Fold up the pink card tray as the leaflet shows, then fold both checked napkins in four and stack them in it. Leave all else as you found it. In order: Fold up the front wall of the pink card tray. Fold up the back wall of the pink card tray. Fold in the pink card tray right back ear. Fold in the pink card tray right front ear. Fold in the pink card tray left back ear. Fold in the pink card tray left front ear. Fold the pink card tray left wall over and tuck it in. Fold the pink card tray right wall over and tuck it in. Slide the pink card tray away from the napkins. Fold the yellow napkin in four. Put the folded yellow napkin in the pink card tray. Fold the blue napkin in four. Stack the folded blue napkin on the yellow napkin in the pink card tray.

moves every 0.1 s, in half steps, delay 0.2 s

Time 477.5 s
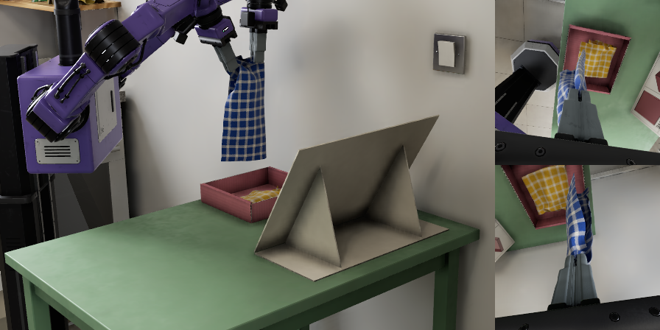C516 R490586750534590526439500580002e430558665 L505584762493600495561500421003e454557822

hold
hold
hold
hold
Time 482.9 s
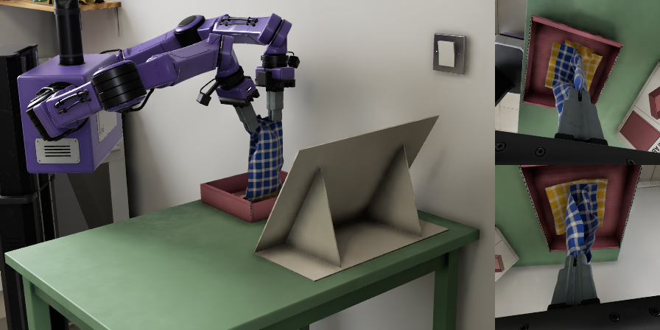C516 R501621735534591523432507573002e434576655 L515619748498599489568493427003e463572819

R500500500
L501500502500500500500
hold
hold
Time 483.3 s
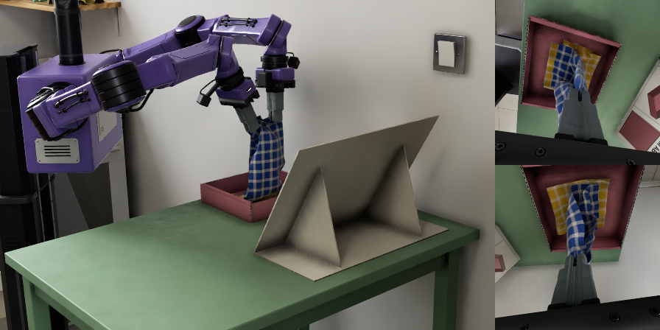C516 R501621735534591523432507573002e434576655 L515619748499599489568493427003e463572819

R499500498 L501502497
R501504496500502500500 L504506494
R505510490497502499500 L509512489499502498500
R509518484497504499500 L514518485497504497500
R515522480497504497500 L516522480497504497500
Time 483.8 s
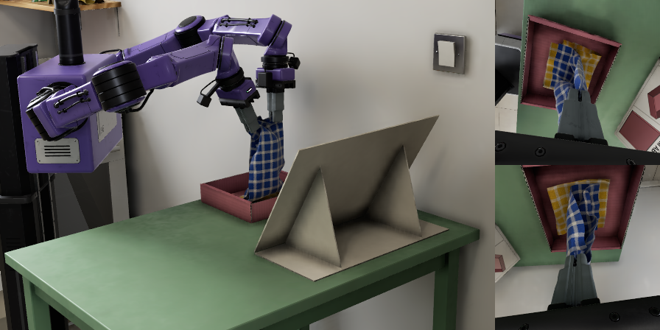C516 R502621735535591523432507573002e434576654 L516620748499599489568493427003e463573818

R516524478497504497500 L518526477497504497500
R516524478497504497500 L518526477496504495500
R516524478497506497500 L518526477496504495500
R516522478497506497500 L518524477496504495500
